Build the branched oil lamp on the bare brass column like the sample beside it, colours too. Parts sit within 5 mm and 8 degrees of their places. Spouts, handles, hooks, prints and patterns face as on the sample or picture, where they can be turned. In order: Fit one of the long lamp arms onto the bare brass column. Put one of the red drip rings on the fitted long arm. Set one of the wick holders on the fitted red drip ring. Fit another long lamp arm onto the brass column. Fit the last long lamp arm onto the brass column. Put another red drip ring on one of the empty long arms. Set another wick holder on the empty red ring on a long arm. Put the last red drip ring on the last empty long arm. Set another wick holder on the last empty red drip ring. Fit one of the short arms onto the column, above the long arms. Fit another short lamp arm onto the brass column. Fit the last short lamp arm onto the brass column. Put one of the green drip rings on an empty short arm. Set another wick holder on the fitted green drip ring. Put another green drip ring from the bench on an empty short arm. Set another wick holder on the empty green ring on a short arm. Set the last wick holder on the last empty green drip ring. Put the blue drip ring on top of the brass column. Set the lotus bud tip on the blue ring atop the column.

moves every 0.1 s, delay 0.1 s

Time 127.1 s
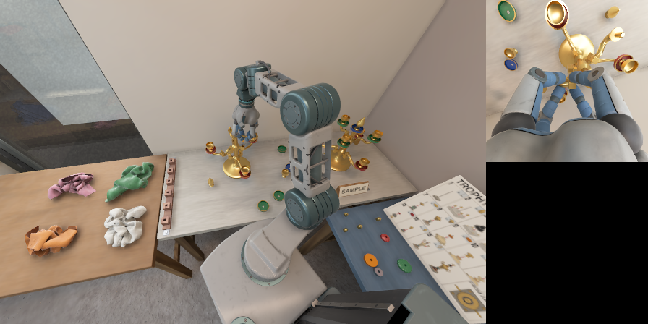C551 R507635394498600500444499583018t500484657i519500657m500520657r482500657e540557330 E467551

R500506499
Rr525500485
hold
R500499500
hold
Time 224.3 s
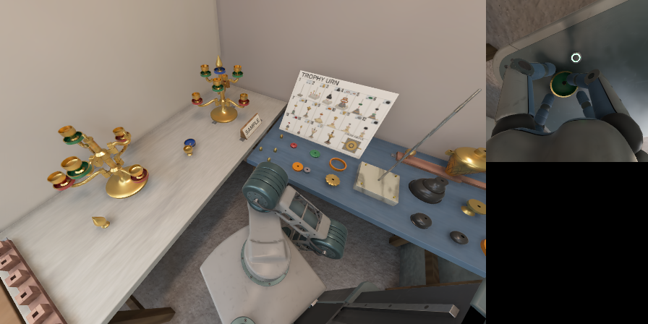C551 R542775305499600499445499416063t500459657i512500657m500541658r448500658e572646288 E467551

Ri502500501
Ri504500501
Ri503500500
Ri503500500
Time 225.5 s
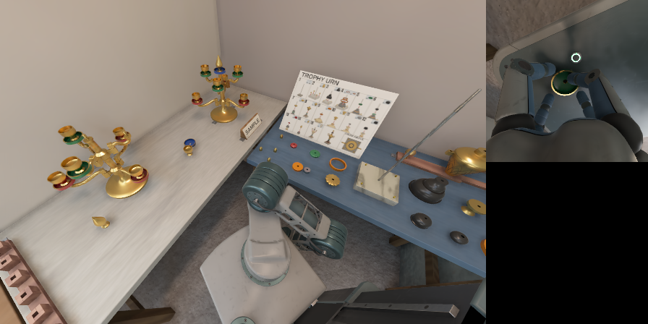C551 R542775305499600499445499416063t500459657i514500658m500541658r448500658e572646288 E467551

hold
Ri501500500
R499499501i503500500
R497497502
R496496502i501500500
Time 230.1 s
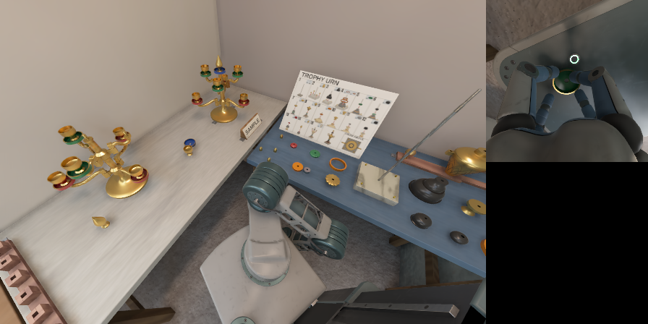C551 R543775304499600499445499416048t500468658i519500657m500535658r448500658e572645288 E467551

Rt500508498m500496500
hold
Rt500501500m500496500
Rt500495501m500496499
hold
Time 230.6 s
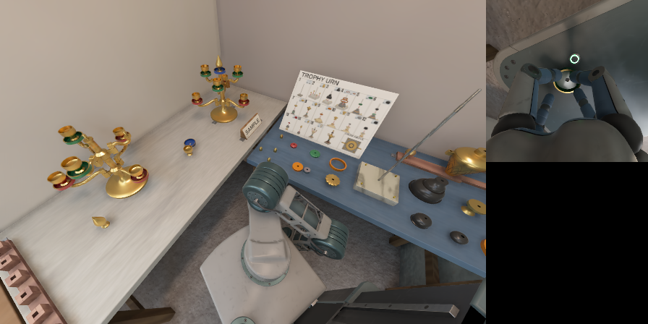C551 R543775304499600499445499416038t500475656i520500657m500531658r448500658e572645288 E467551

hold
R500498499i501500500m500501500
R499495499m500503500
R499493499499500501500i499500500
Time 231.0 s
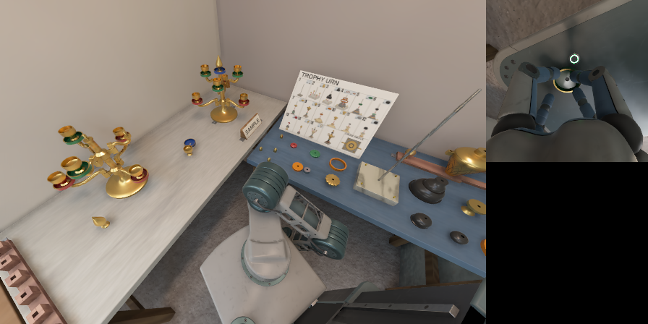C551 R543774304499600499445499416040t500470657i521500658m500529657r448500658e572645287 E467551

R501494499m500501500
hold
R500499499
hold
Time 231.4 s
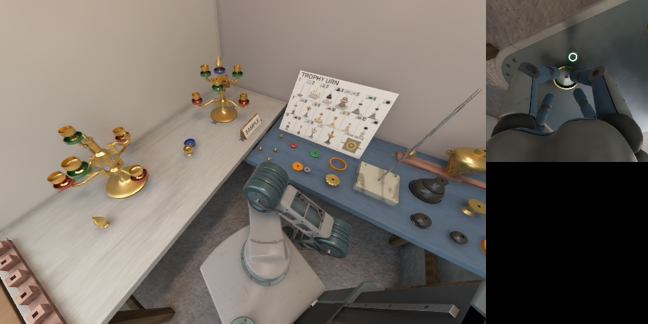C551 R543772304498600498445498417043t500470657i520500658m500531657r448500658e574643288 E467551

hold
Rt500494500i503500500m500504500r506500500
Rr502500501
Rt500494500m500504500r502500501
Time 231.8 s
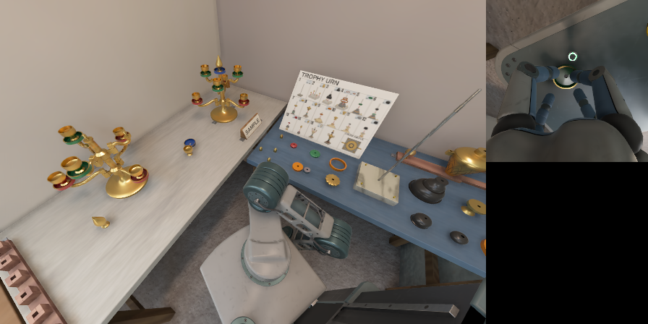C551 R543772303498600498445498416047t500467657i521500658m500533657r451500658e574643288 E467551

Rt500496500i503500500m500504500r503500501
Rm500504500r503500501
Ri503500500
Ri503500500r503500501
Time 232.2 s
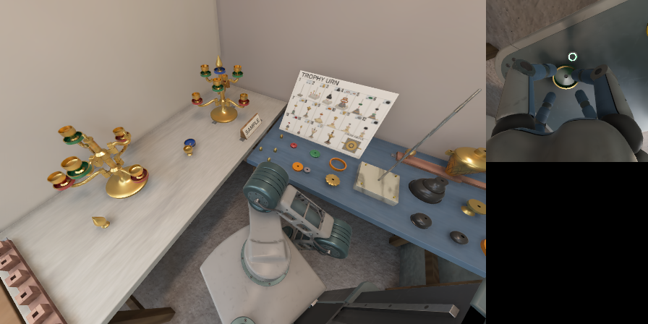C551 R543772303498600498445498416057t500462657i525500658m500538657r453500659e574643288 E467551

hold
Ri503500500r503500501
Rr503500501
Ri503500499r503500500
Rr504500500
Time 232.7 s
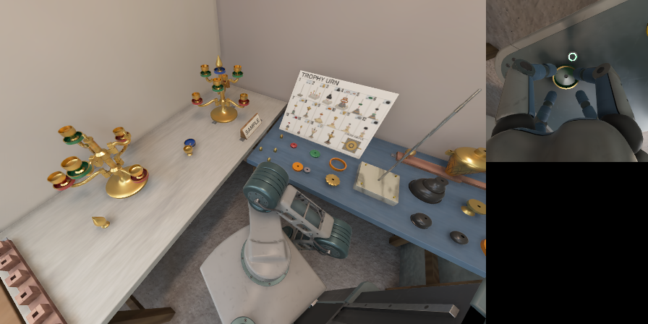C551 R543772303498600498445498416058t500461657i528500658m500539657r457500660e574643288 E467551

Ri503500499r507500499
Ri503500500r504500500
Ri504500500r504500500
Ri504500500r504500500
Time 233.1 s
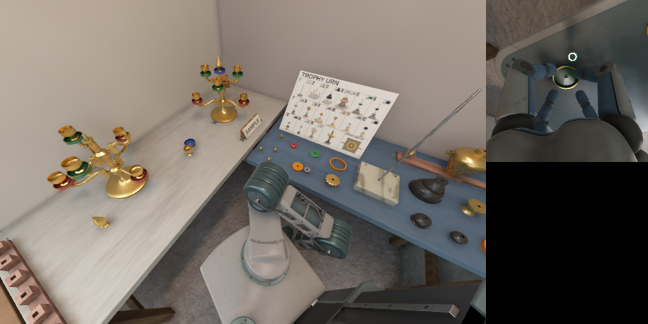C551 R543772303498600498445498416058t500461657i531500657m500539657r462500660e574643288 E467551

Ri504500500r504500500
Ri505500500r505500499
Ri505500500r505500499
Ri505500501r505500499
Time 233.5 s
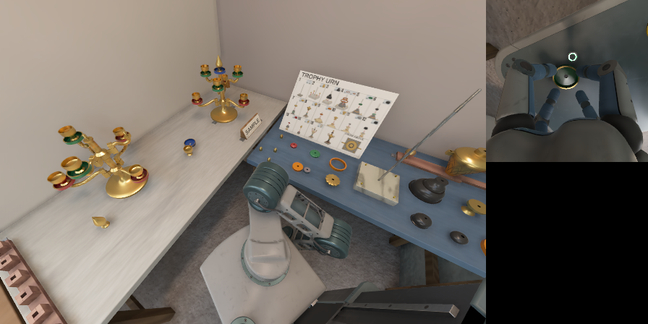C551 R543772303498600498445498416058t500461657i536500657m500539657r467500660e574643288 E467551

Ri505500501r504500500
Ri505500500r504500500
Ri504500500r504500499
Ri504500500r505500499
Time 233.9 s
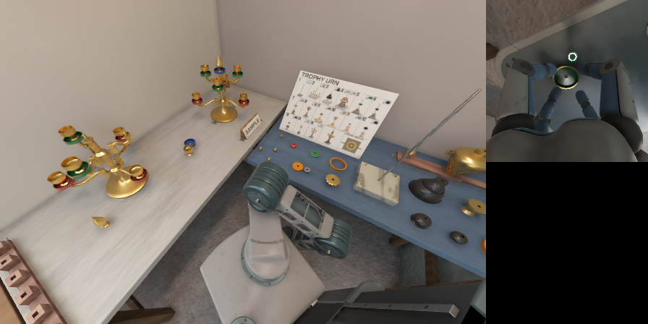C551 R543772303498600498445498416058t500461657i542500658m500539657r472500659e574643288 E467551

Ri505500500r505500499
Ri505500500r505500499
Rr504500499
hold
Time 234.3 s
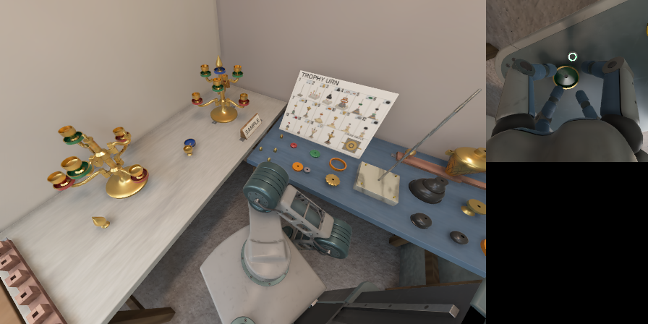C551 R543772303498600498445498416058t500461657i547500658m500539657r478500658e574643288 E467551

hold
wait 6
R501503501
R501505501501501499500
R500505500
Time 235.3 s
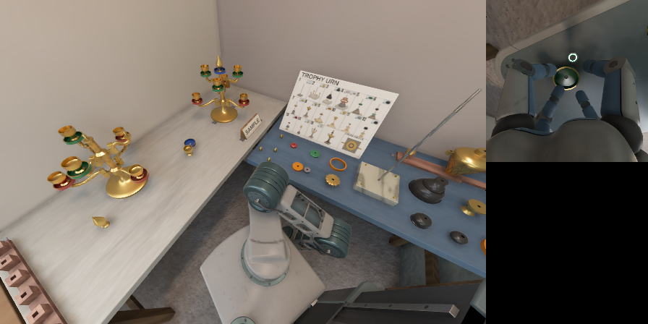C551 R543773304499600498445498417058t500461657i549500658m500539657r480500658e574644288 E467551

R499504501
R499503501
R499502501
R498501502
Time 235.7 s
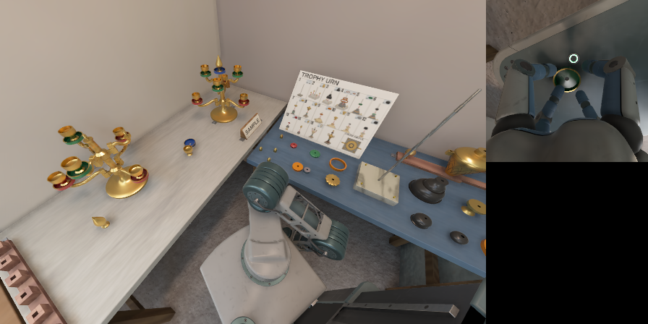C551 R543775304499600499444499417058t500461657i549500658m500539657r480500658e572645287 E467551

R497501502
R496501502
R496501502r498500501
R497500502r497500501
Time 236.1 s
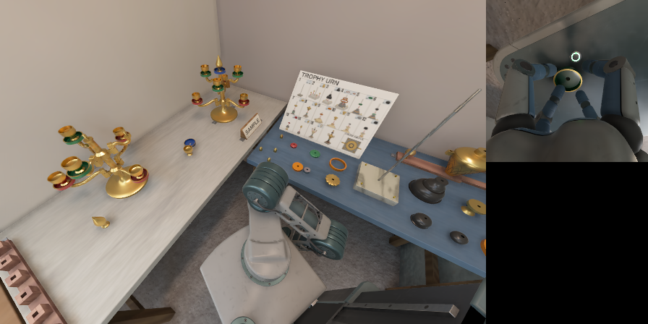C551 R542775305499600499444499417058t500461657i549500658m500539657r481500657e572646288 E467551

R498500502r496500502
R498500502r495500502
hold
R499500500r497500501
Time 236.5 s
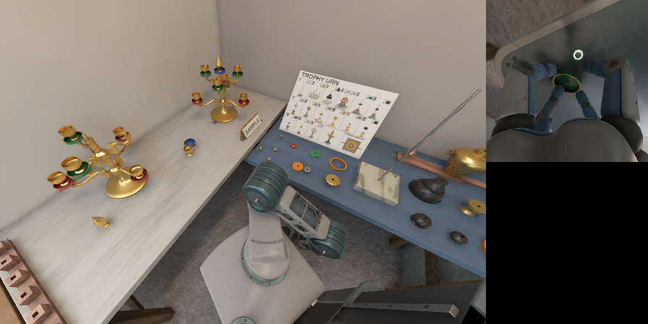C551 R541775305499600499444499417058t500461657i549500658m500539657r478500658e571647288 E467551

Rr500500499
Rr502500499
Rr504500498
Rr505500498
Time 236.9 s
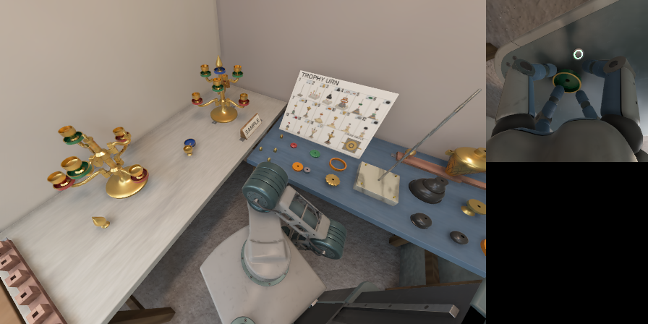C551 R541775305499600499444499417058t500461657i549500658m500539657r479500657e571647288 E467551

hold
Rr500500501
Rr498500501
R498500501r497500501
R497500503r496500501
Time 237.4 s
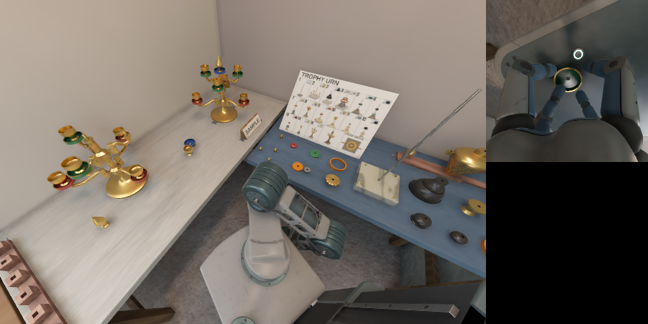C551 R541775305499600499444499417058t500461657i549500658m500539657r482500657e571647288 E467551

R497500502r494500502
hold
hold
hold
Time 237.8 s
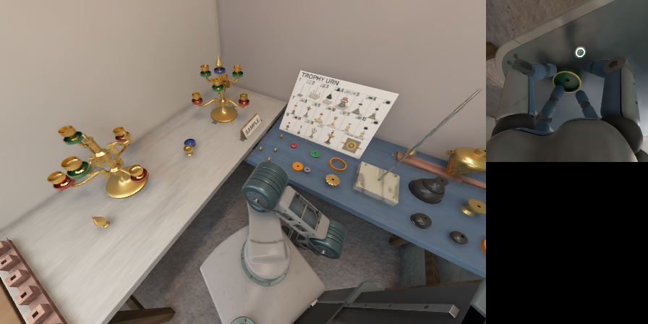C551 R540775306499600499444499417058t500461657i549500658m500539657r479500658e571647288 E467551

Rr500500501
Rr502500500
Rr503500500
Rr503500499
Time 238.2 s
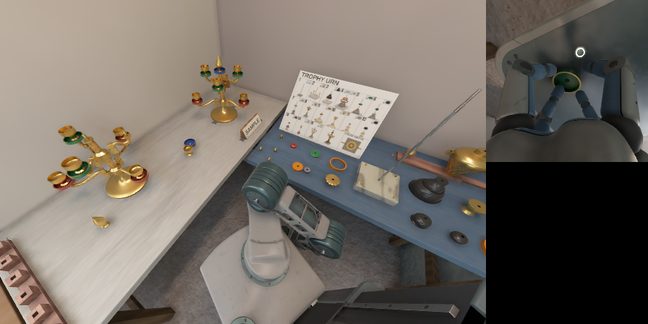C551 R540775306499600499444499417058t500461657i549500658m500539657r480500658e571647288 E467551

R499501501
R498501502r499500500
R497500502r496500501
Rr494500502
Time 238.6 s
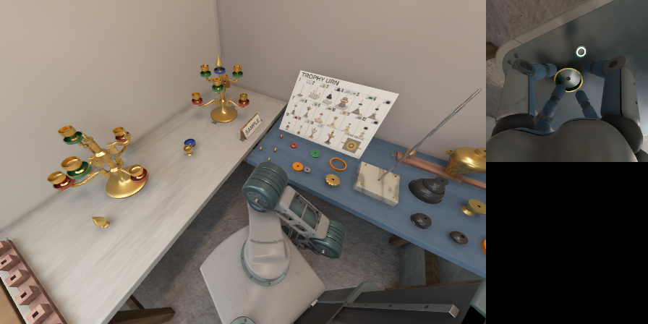C551 R539775306499600499444499417058t500461657i549500658m500539657r483500656e571647289 E467551

Rr494500502
Rr494500502
hold
Rr498500501
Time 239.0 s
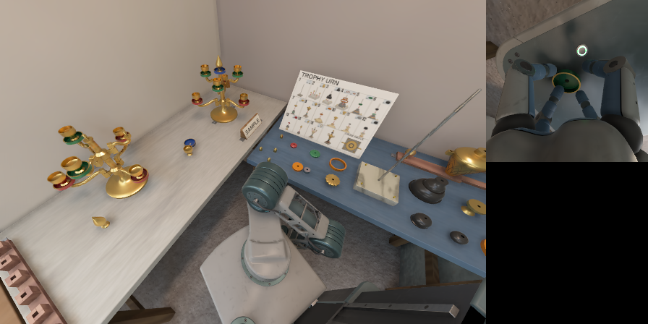C551 R539775307499600499444499417058t500461657i549500658m500539657r478500658e571648289 E467551

Rr501500500
Rr504500500
R499500501r504500499
R498500501r504500499
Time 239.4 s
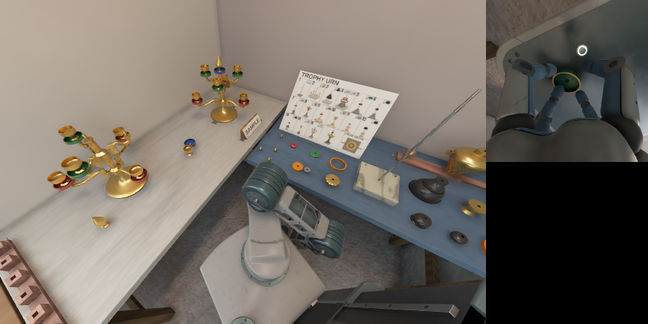C551 R539775307499600499444499417058t500461657i549500658m500539657r480500658e571648289 E467551

R498501502r502500499
Rr499500500
R499500500r497500500
Rr496500501
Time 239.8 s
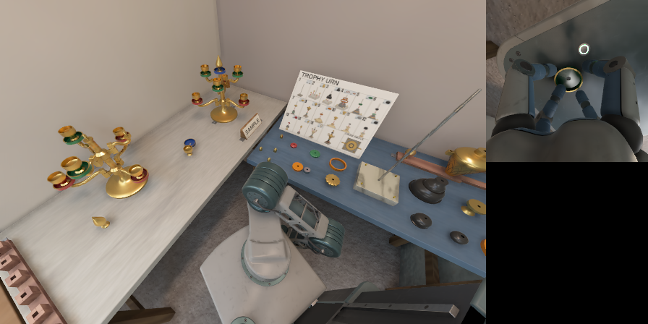C551 R538775307499600499444499417058t500461657i549500658m500539657r484500656e571648289 E467551

R500500500r495500501
Rr494500502
Rr494500502
Rr496500502
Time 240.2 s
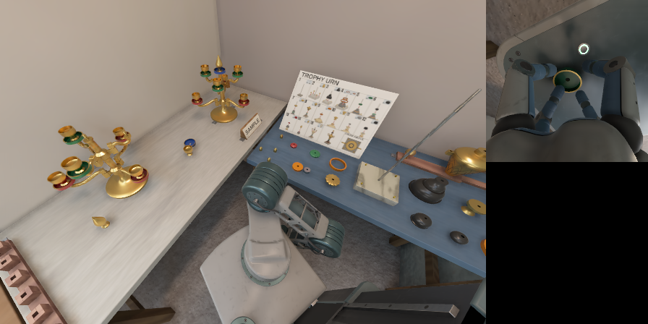C551 R538775307499600499444499417058t500461657i549500658m500539657r479500657e571648289 E467551

Rr499500501
Rr502500500
Rr503500500
Rr503500500
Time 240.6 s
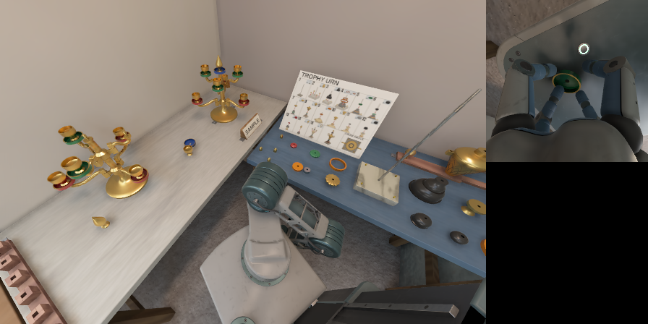C551 R538775307499600499444499417058t500461657i549500658m500539657r479500658e571648289 E467551

Rr502500500
hold
R500499500r497500501
R501496500r494500501
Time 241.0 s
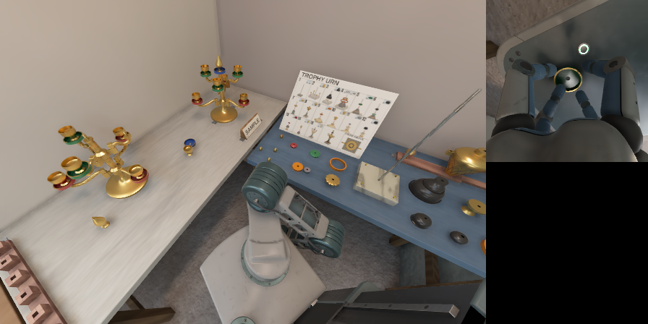C551 R538775307499600499444499417058t500461657i549500658m500539657r483500657e571648289 E467551

R501495499r493500501
R501496499r498500500
Rr501500500
Rr503500499
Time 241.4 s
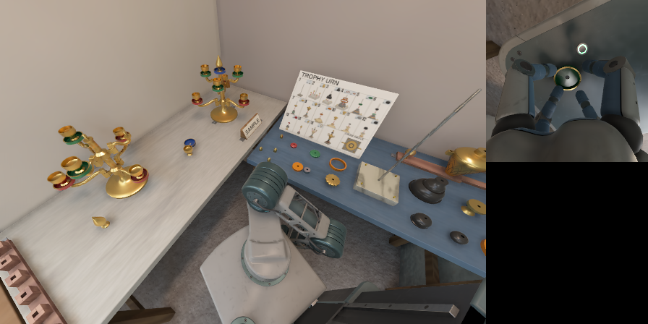C551 R538773307499600499444499417058t500461657i549500658m500539657r477500658e571646289 E467551

hold
Rr501500500
hold
R500501500
R499503501
R498504501
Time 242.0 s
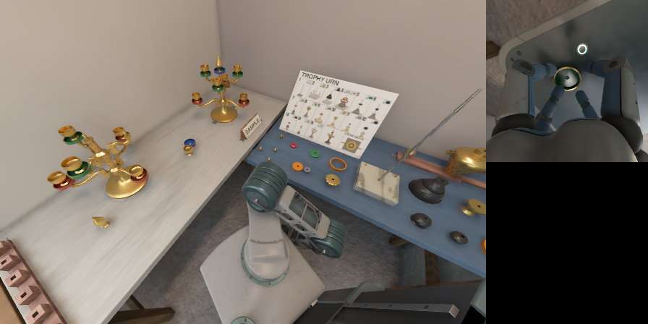C551 R538774307499600499444499417058t500461657i549500658m500539657r480500658e571647289 E467551

R499504500500499500500
hold
R499501501r499500500
R498501501r498500500
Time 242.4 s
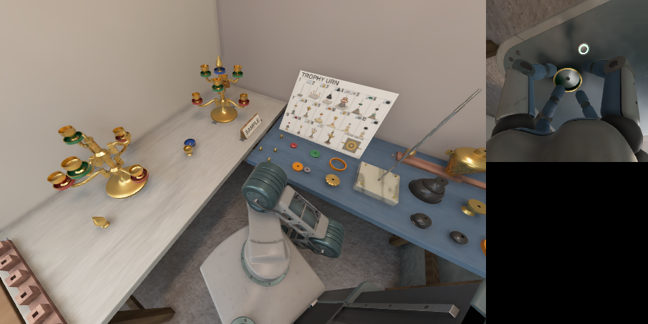C551 R538775307499600499445499416058t500461657i549500658m500539657r481500657e571648289 E467551

R497501502r497500501
R497501502r496500502
R497500502r495500502
R498500501r496500502
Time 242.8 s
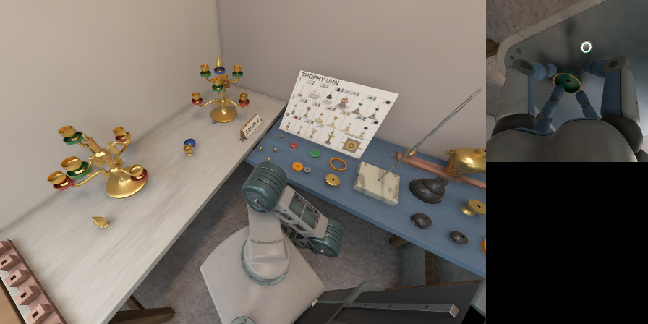C551 R537775308499600499445499416058t500461657i549500658m500539657r479500658e570648290 E467551

R498500501
R498500501r500500501
R499500501r503500499
Rr505500498
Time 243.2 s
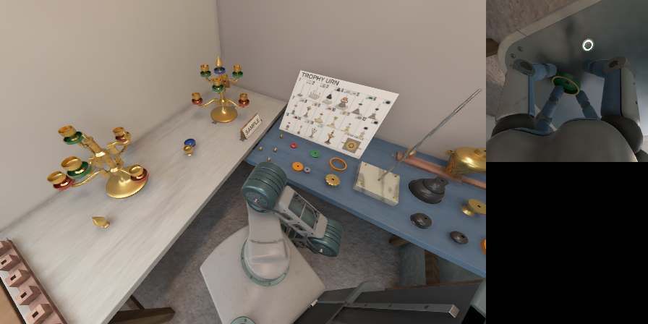C551 R536775308499600499445499416058t500461657i549500658m500539657r478500659e570649290 E467551

Rr505500497
Rr504500497
Rr501500499
Rr497500501
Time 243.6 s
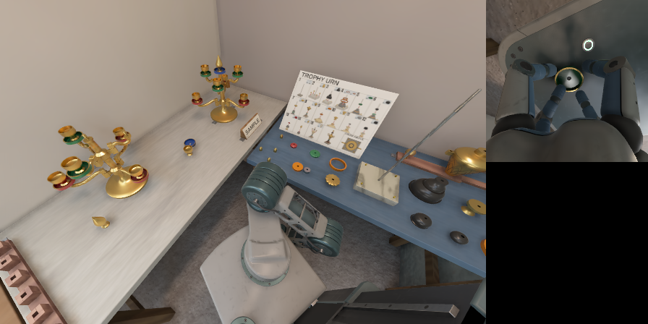C551 R536775308499600499445499416058t500461657i549500658m500539657r484500655e570649290 E467551

R499500500r496500502
R498500501r495500503
R498500502r493500504
Rr492500504
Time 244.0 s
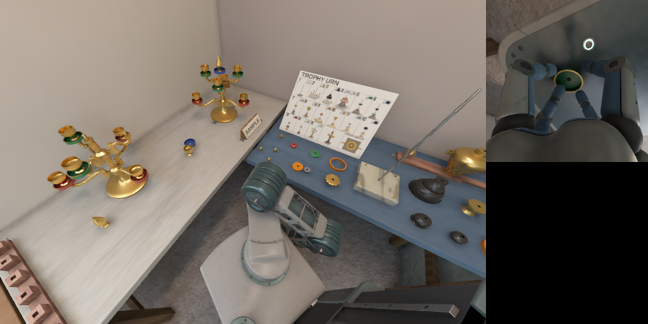C551 R536775309499600499445499416058t500461657i549500658m500539657r481500657e570649290 E467551

Rr492500503
Rr495500501
Rr500500499
Rr505500497
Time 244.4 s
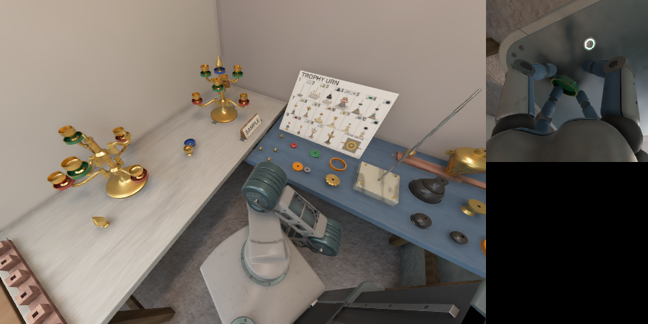C551 R536775309499600499445499416058t500461657i549500658m500539657r475500660e570649290 E467551

Rr509500496
Rr511500495
Rr509500496
Rr502500500
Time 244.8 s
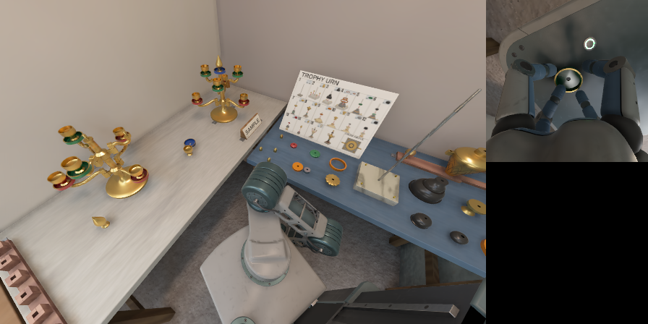C551 R536775309499600499445499416058t500461657i549500658m500539657r485500655e570649290 E467551

Rr496500503
R499501500r494500503
Rr495500502
R499500500r495500502
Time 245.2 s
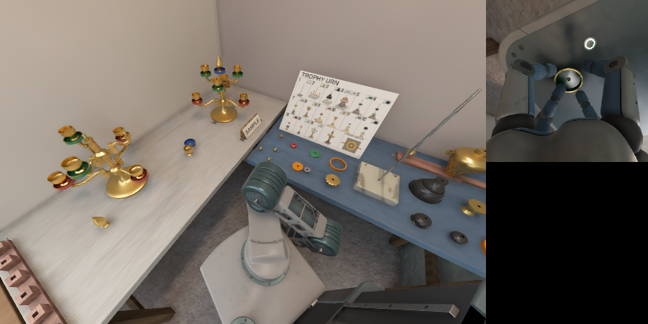C551 R535775309499600499445499416058t500461657i549500658m500539657r484500656e570649290 E467551

R498500501r492500503
Rr491500503
Rr491500503
Rr495500501
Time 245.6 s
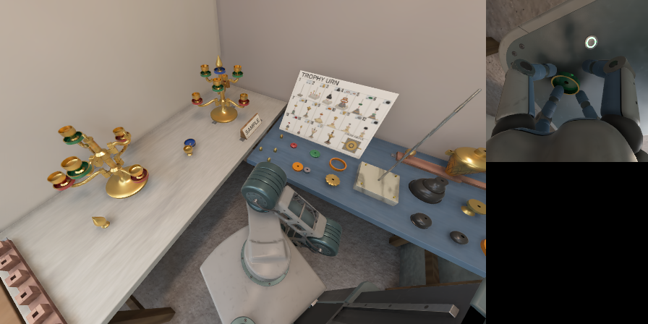C551 R535775309499600499445499416058t500461657i549500658m500539657r477500659e570650290 E467551

Rr500500499
Rr506500498
Rr511500496
Rr511500496
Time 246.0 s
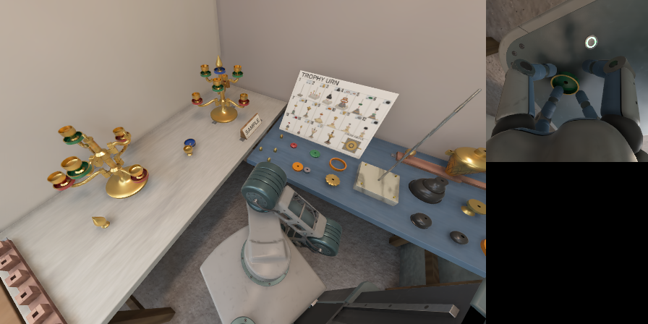C551 R535775309499600499445499416058t500461657i549500658m500539657r478500658e570650290 E467551

Rr510500497
R499500500r500500501
Rr497500501
R498500501r497500501e500500506
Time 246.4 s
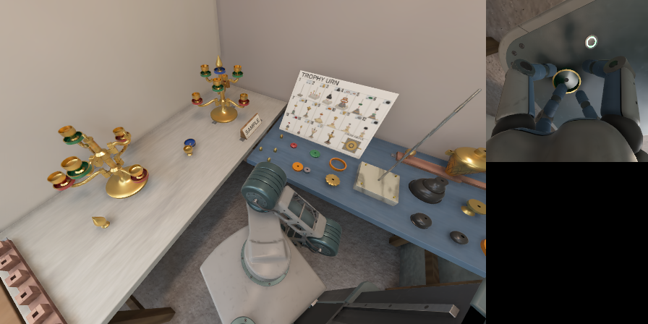C551 R535775309499600499445499416058t500461657i549500658m500539657r486500655e570650290 E467551

R498500502r497500501e501500509
R497499502r497500501e500499508
R498499501e499500505
R498500501r497500501e500500502
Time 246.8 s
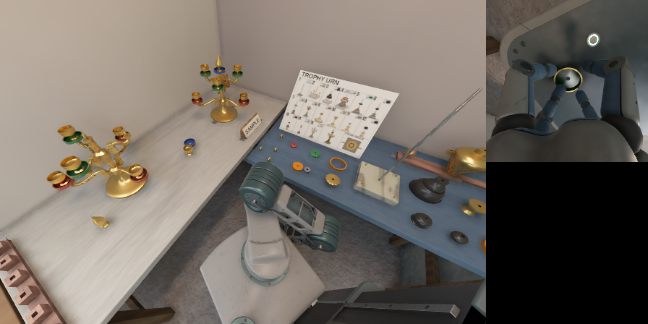C551 R534775310499600499445499416058t500461657i549500658m500539657r483500656e570649293 E467551

R499501501e500502501
Rr497500501e500501501
R500500500
Rr497500501
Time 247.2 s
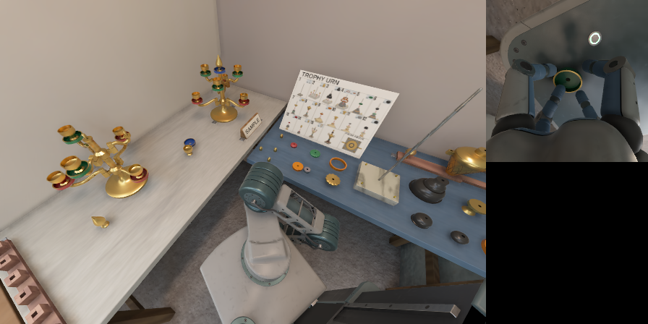C551 R533775310499600499445499416058t500461657i549500658m500539657r482500656e570649294 E467551

Rr497500501
hold
hold
hold
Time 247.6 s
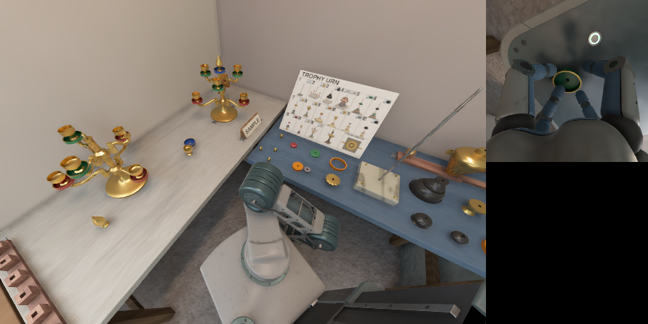C551 R533775310499600499445499416058t500461657i549500658m500539657r481500657e570649294 E467551

R499500501
R498501501r499500501
R497501501e499499504
R498500501e499499508
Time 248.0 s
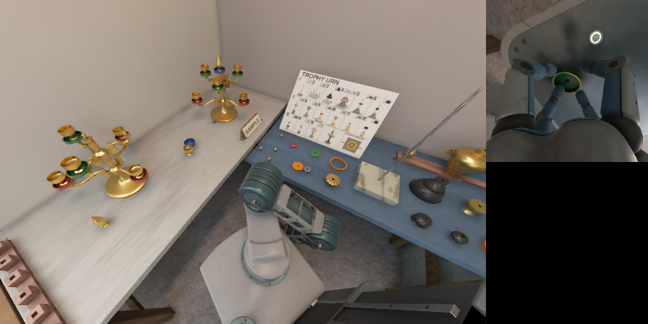C551 R533775310499600499445499417058t500461657i549500658m500539657r480500657e570649294 E467551

R498500502e500499509
R498500502e499500510
R498500501
Rr498500501
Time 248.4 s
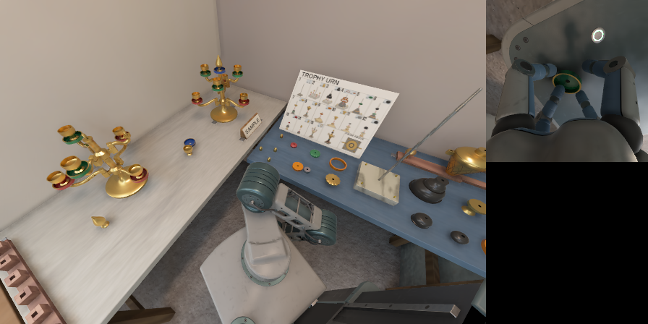C551 R532775311499600499445499416058t500461657i549500658m500539657r481500657e569649298 E467551

R500500500
hold
Rr499500500
hold
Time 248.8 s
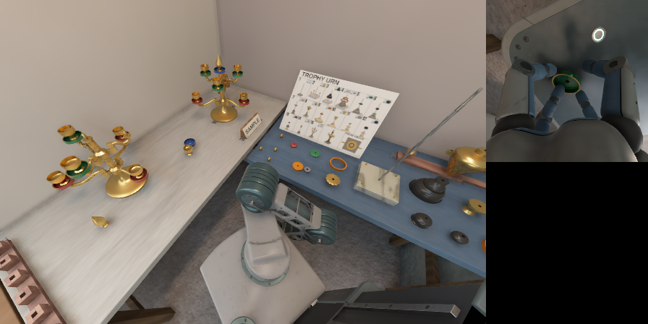C551 R532775311499600499445499416058t500461657i549500658m500539657r480500658e569649298 E467551

hold
R499500501
R498500501
R498500501
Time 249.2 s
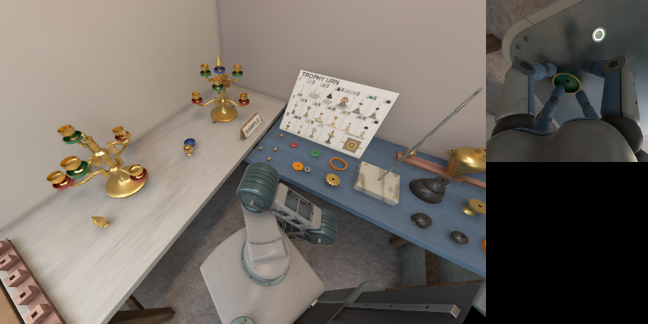C551 R531775311499600499445499416058t500461657i549500658m500539657r480500657e569649298 E467551

R498500501r498500501
hold
hold
hold
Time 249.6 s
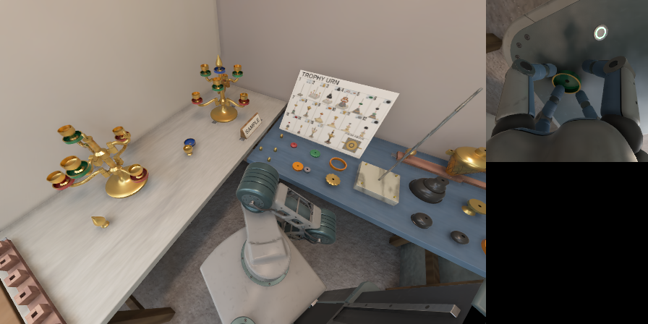C551 R531775311499600499445499416058t500461657i549500658m500539657r480500658e569649299 E467551

hold
R499501501
R498500501r499500500
R498500501e499500504
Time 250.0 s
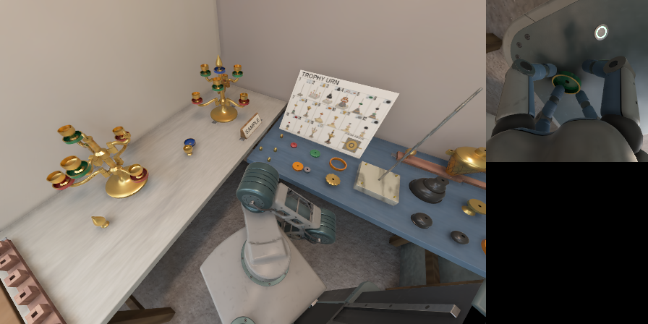C551 R531775312499600499445499416058t500461657i549500658m500539657r480500658e569650299 E467551

R498500501e499498507
Re499499506
hold
hold
